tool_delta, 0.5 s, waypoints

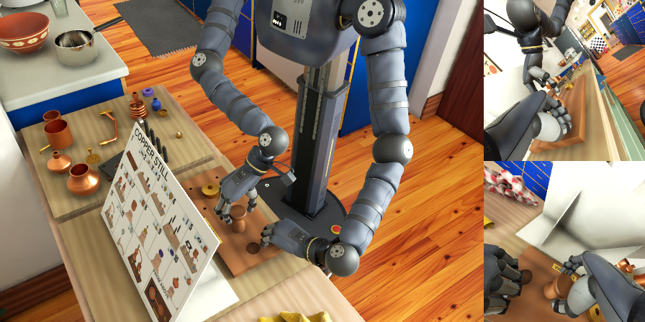R -11 863 694, 1 100 0, -89 1 -46, 50, tips 15 12 124, 23 78 125, 5 78 126, -10 41 57, -22 41 52. L 85 915 648, -38 87 33, 65 50 -58, 0, tips 16 -42 124, 21 -56 125, 4 -56 126, -12 -57 122, -27 -59 109. Base. Camera 1758, 0 70 72, 100 0 0

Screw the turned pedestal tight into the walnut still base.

R501502502500500483501t500502500i500500500m500503500r500499508l501498507 L502504512500501500527t498527503m500500500r500500500l500500500 B500500500
